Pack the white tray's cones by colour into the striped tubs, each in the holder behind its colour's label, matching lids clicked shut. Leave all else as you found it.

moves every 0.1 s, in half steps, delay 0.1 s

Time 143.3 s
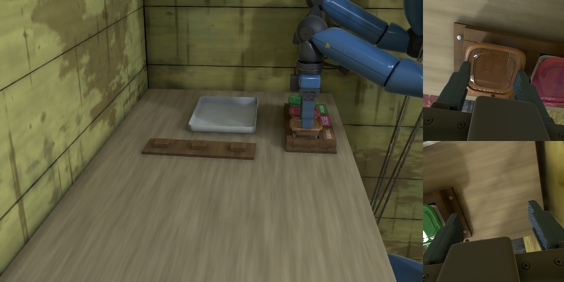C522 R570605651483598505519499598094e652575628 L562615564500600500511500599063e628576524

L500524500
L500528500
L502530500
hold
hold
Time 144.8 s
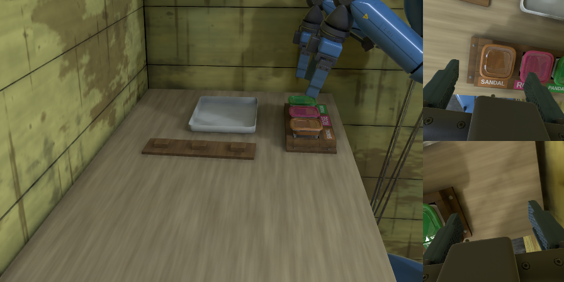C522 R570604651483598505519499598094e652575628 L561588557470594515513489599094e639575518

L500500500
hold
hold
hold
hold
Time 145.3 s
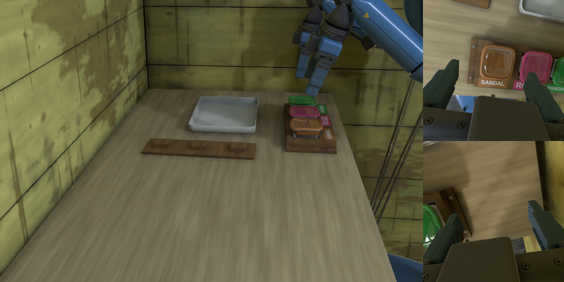C522 R570605651483598505519499598094e652575628 L561588557470594515513488599094e640575518

hold
hold
hold
hold
hold
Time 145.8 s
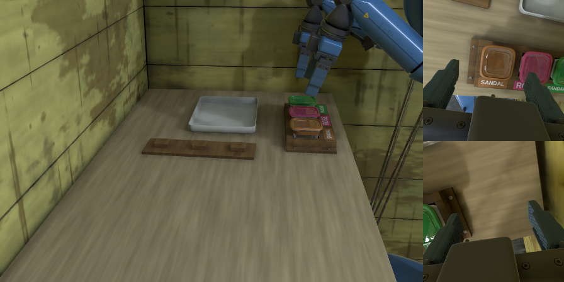C522 R570605651483598504519499598094e652575628 L561588557470594515513488599094e640575518

hold
hold
hold
hold
hold
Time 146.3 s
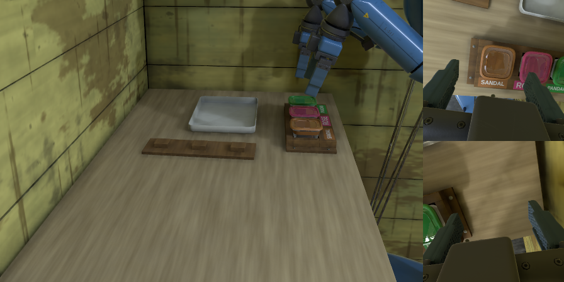C522 R570605651483598505519499598094e652575628 L561588557470594515513488599094e640575518

done
